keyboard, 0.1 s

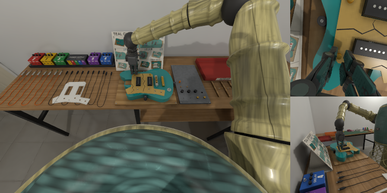R -82 536 611, 0 100 0, -9 0 -100, 17. Base. Head 7 55. Camera 636, 0 82 57, 100 0 0

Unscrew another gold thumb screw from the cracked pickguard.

> f5
